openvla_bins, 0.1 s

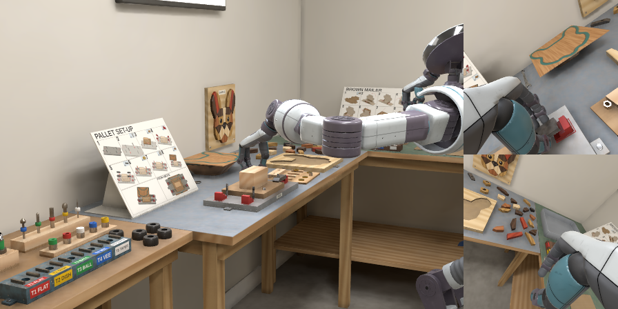R 820 -196 2850, 1 98 18, -63 -13 76, 14, tips 22 34 153, 23 82 155, 8 55 93. L 82 58 2369, 0 98 18, 89 8 -44, 19, tips 22 -32 153, 34 -72 154, 9 -71 154. Base. Camera 555, -1 -98 -18

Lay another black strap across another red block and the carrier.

128 128 128 128 128 128 30 128 128 128 128 128 128 128 128 128 128 130 128 128 128 128 8 128 128 128 128 128 128 128 128 128 128 128 128
